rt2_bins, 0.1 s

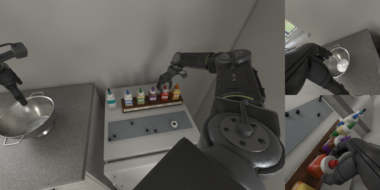R 445 -542 135, -9 -15 -98, 53 83 -18, 43, tips 13 11 105, 20 66 105, 5 67 106, -9 34 55, -18 33 49. L 510 31 448, 0 0 -100, -100 0 0, 81, tips 13 10 103, 18 -89 104, 3 -90 105, -11 -90 102, -24 -88 86. Base. Head -42 47. Camera 113 -56 691, 51 -45 -73, -67 -75 0

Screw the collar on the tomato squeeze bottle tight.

0 128 129 128 128 130 153 121 128 128 128 128 128 128 128 128 128 128 128 128 128 128 128 128 128 128 128 128 128 0 128 128 128 128 128 128 128 128 128 128 128 128 128 128 128 128 128 128 128 128
